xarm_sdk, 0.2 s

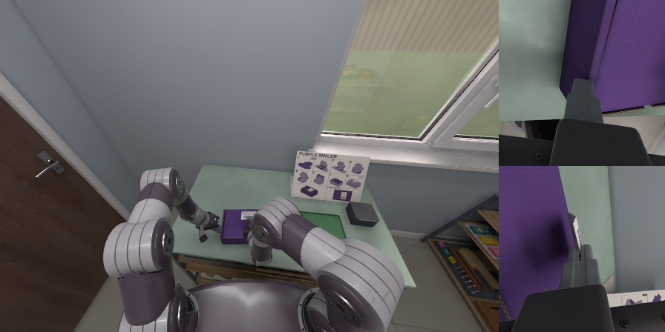R 425 -6 167, 86 17 -49, 50 -1 87, 0. L 414 146 89, 8 -43 -90, 0 -90 43, 0. Base. Camera 23 0 893, 73 -1 -69, -1 -100 0
right.set_servo_cartesian([424.6, -6.4, 166.8, 119.3, -5.5, 98.3])
right.set_gripper_position(3)
left.set_servo_cartesian([414.1, 146.4, 88.6, 154.6, -4.4, 2.1])
left.set_gripper_position(0)
base.move(0.0, 0.0, 0.0)

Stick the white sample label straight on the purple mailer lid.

right.set_servo_cartesian([425.3, -9.5, 152.1, 119.3, -5.5, 98.3])
right.set_gripper_position(0)
left.set_servo_cartesian([414.0, 146.5, 84.4, 155.0, -4.5, 2.0])
base.move(0.0, -0.1, 0.0)
